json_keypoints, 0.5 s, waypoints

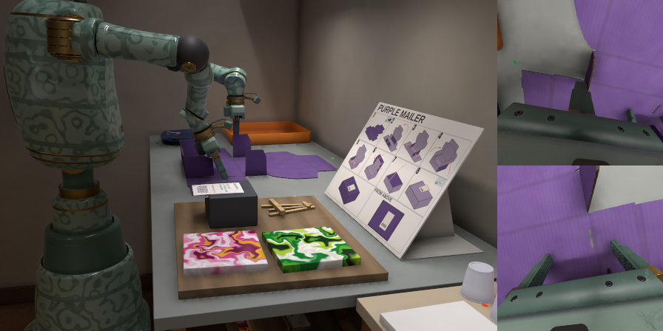R 464 -85 838, 41 0 -91, 1 -100 0, 110. L 554 153 903, 1 1 -100, -1 -100 -1, 0. Base. Camera 266 -1494 1237, 19 95 -26, 98 -20 1
{"right": {"points": [414.8, -85.6, 947.2, 463.3, -20.0, 837.7, 464.5, -150.0, 837.6]}, "left": {"points": [553.0, 151.7, 1023.4, 553.7, 142.9, 903.3, 553.9, 162.9, 903.5]}, "base": [0.0, 0.0, 0.000]}

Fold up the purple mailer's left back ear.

{"right": {"points": [414.0, -87.0, 937.7, 462.8, -21.1, 828.6, 463.7, -151.1, 827.9]}, "left": {"points": [554.8, 88.2, 976.7, 555.5, 78.9, 856.6, 555.8, 98.9, 856.7]}, "base": [-0.1, 0.1, 0.000]}
